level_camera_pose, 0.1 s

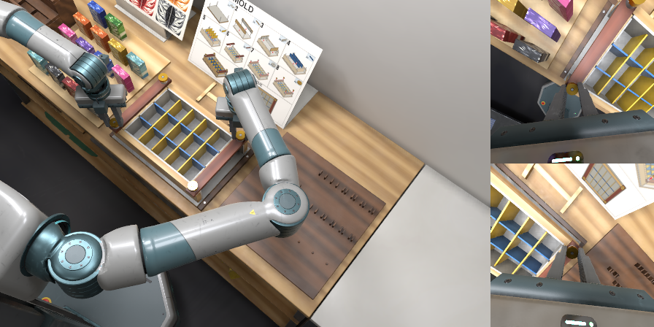R -9 1264 660, 0 100 0, 99 0 -11, 27. L -387 1263 702, 0 100 0, 100 0 3, 27. Camera 1379, 0 91 41, 100 0 0
R498816415500600500599500489027 L403816426500600500600500503027

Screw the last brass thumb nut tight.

R498816415500600500599500488016 L403816425500600499584499446016
